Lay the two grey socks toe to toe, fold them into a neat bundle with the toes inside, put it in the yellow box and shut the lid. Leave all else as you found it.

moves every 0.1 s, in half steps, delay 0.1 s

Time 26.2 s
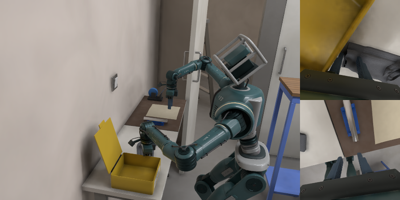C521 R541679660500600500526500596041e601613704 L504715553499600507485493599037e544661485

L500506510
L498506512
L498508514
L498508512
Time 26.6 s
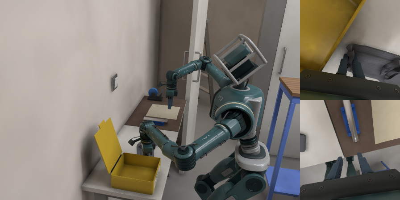C521 R541679660500600500526500596041e601613704 L503715555498600508485492599010e543661487

L500508510
L500508506
hold
hold
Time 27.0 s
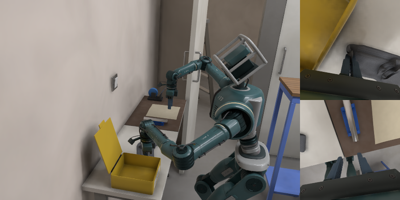C521 R541679660500600500526500596041e601613704 L503715557498600508485492599004e542661488

L500486510498502500500
L499462522498506500500
L495436538498512500500
L496424548498516500500
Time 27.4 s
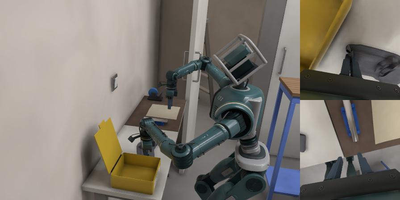C521 R541679660500600500526500596041e601613704 L503711559498600507487493599004e540660490

L494426564498522500500
L493440576496528500500e461470575
L495456586496532500500e465472581
L501468590496534500500
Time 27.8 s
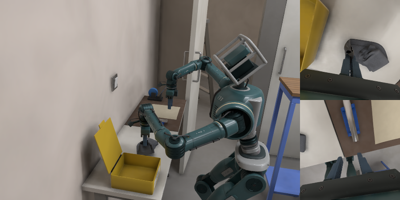C521 R541679660500600500526500596041e601613704 L501697572500600505502495600004e533655502

L517490589496536500500
L529512587496538502500
L537536583496536502500
L536550571496532502500
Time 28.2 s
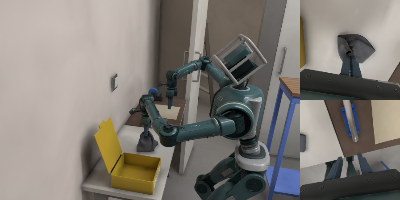C521 R541679660500600500526500596041e601613704 L504694591500600502528498596004e528653520

L530560553498524500500
L519562535500516500500
L511554522500510500500
L506538514
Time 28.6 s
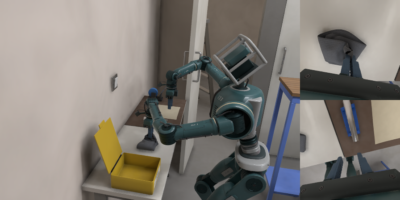C521 R541679660500600500526500596041e601613704 L510706603500600500545500589004e529658531

L502518506500502500500
L502508502
hold
hold
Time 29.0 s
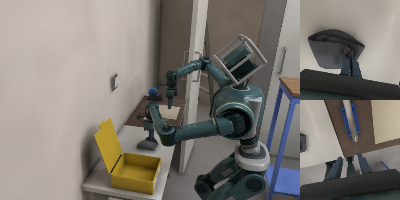C521 R541679660500600500526500596041e601613704 L511711605500600500547500588004e529660532

hold
L500500500
L500500502500500500540
L502498506500500500540
L506496512500500500540
L511494516500500500540e498490512
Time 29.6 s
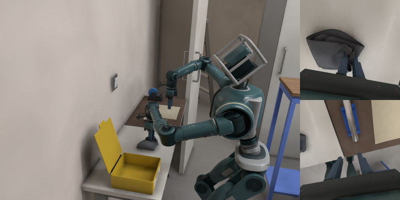C521 R541679660500600500526500596041e601613704 L511711605500600500547500588018e529661533

L511492520
L511494524
L513496526
L515496526
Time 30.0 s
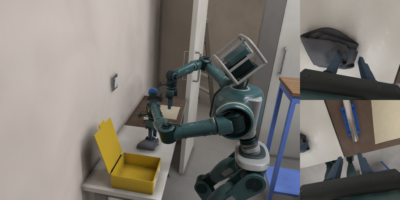C521 R541679660500600500526500596041e601613704 L514709609500600500547500588052e529659536

L513492524498502502500
L507482516488508508500
L500474502480512513500
L489476484475514517500
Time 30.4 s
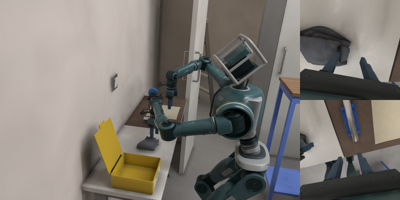C521 R541679660500600500526500596041e601613704 L516707614498600496549504587058e530658542

L483482473475514517500
L481486471476512515500e494460510
L485490476482510511500e494458506
hold
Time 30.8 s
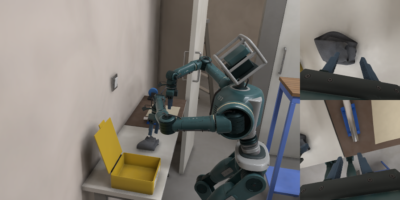C521 R541679660500600500526500596041e601613704 L513703609485597480556525579058e529651546

L498498496
hold
hold
L508516500
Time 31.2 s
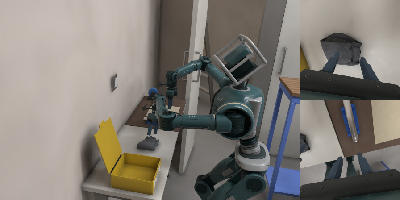C521 R541679660500600500526500596041e601613704 L512703608483596476557529577058e529648546

L514532500
L514542500
L510540500
L506534500
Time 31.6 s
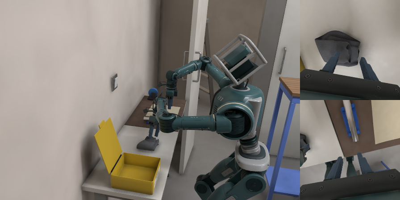C521 R541679660500600500526500596041e601613704 L514708608483596477557529577058e529651546

L502524500
L500512500
hold
hold
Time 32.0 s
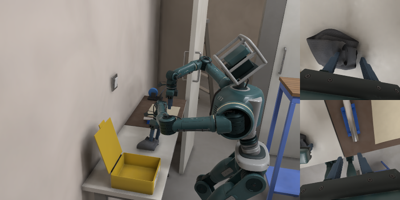C521 R541679660500600500526500596041e601613704 L515713608483596477557529577058e529654546

L498506498500500500460
L496508494500500500460
L492508490498500502460
L492508488498500502460
L492506490500500500463
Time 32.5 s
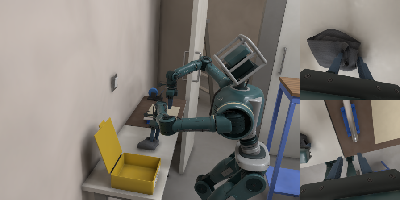C521 R541679660500600500526500596041e601613704 L515713607483596477557529577036e529654545

L496506494
L498506496
L500508498
hold
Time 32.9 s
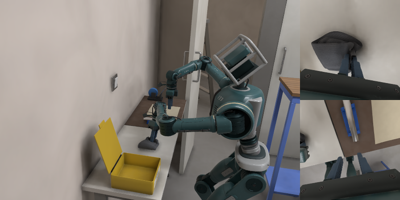C521 R541679660500600500526500596041e601613704 L513713605482596477557530577007e529654544

hold
L496488492502496498500
L489464482506492496500
L483434469510486494500
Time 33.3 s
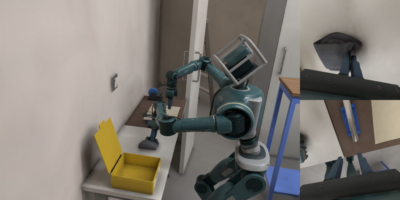C521 R541679660500600500526500596041e601613704 L512711604483596477556529578007e529653543

L479414459512482494500e488458444
L476410445512480496500e490446430
L478420431512480494500e493440420
L481430419512482494500
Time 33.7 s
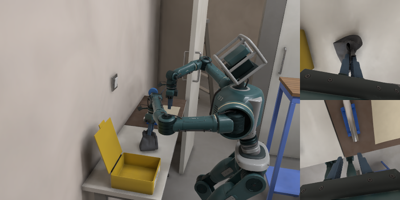C521 R541679660500600500526500596041e601613704 L508695594489598484546520587007e527645532

L483434413512482494500
L485438410512482494500
L483442411512482494500e521466413
L483442407510482494500e527462413
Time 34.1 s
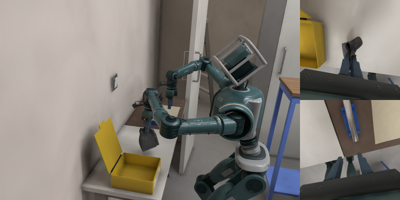C521 R541679660500600500526500596041e601614704 L504681576495600492535509593007e528639512

L483446407510484494500e531474419
L481456403508486496500e535484423
L479468399506488496500
L476478395504492498500
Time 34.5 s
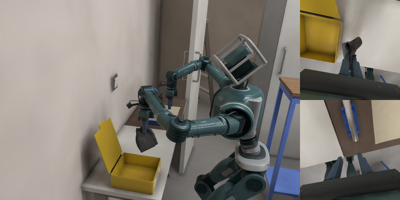C521 R541679660500600500526500596041e601613704 L500670556499600498525502597007e535633494

L474488391
L474496391502498500500
L474502389
L476506389
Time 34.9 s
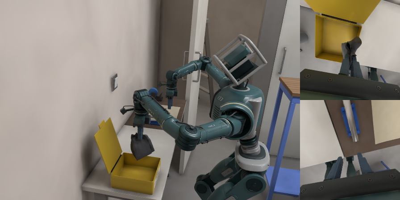C521 R541679660500600500526500596041e601613704 L495668533500600501522500598007e543634481

L476510391
L477528399e533502467
L479552411
L486578440
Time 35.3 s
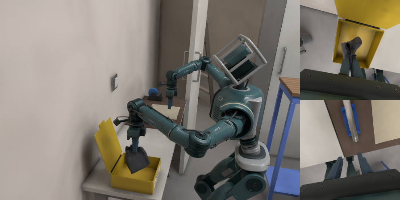C521 R541679660500600500526500596041e601613704 L490673511500600500522500598007e551635472

L493598472498500500500
L500602506496500500500
L507596532492498502500
L512578560488500504500
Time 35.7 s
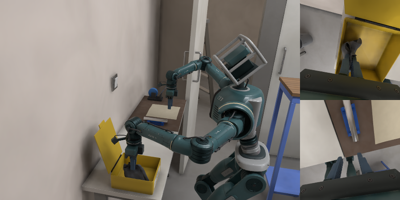C521 R541679660500600500526500596041e601613704 L490693506500600498522502597007e554640469

L517562575486500504500
L516550571486500502500
L512546560488500502500
L509536544492500502500
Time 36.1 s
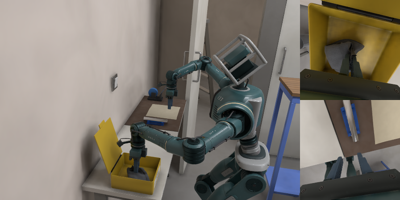C521 R541679660500600500526500596041e601613704 L493705521498599488522512597007e549644475

L507526528496498502500
L502512514
L500506506
L500502502500500500500
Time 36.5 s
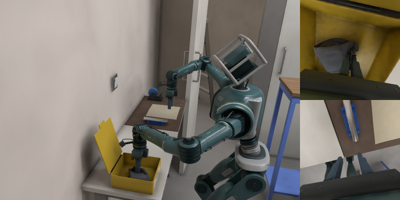C521 R541679660500600500526500596041e601613704 L494710526496599485521515596007e546647479

hold
L500500500500500500533
L500500502
L502498508
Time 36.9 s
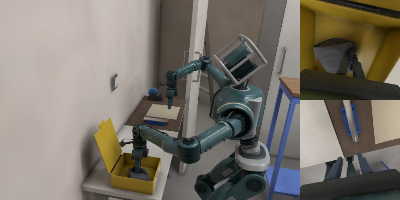C521 R541679660500600500526500596041e601613704 L494710526496599485521516596019e545647479

L502496514
L503492516
L503490516
L504486514
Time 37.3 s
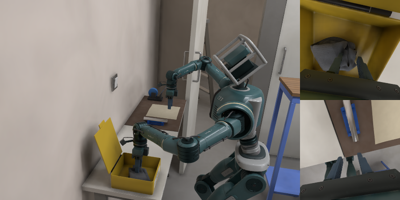C521 R541679660500600500526500596041e601613704 L494709529496599485521516596040e545647480

L502476510502500500500
L500464504506500498500
L500450498510500498500
L500438496514500496500
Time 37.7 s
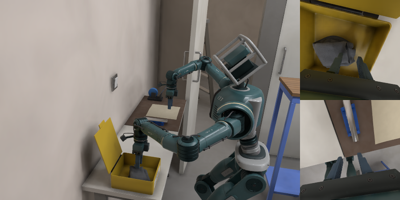C521 R541679660500600500526500596041e601613704 L495703530497599488522513597040e544646480

L500430496516500495500
L500428498516500495500
L500448498512500498500
L500476500
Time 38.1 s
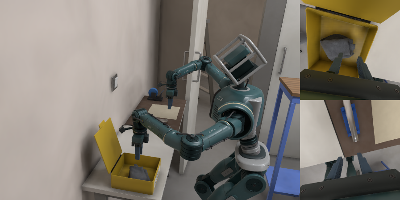C521 R541679660500600500526500596041e601613704 L495688530500600499522501598040e547642477

hold
hold
L486474494502500508534
L470444491503500518500e504480492
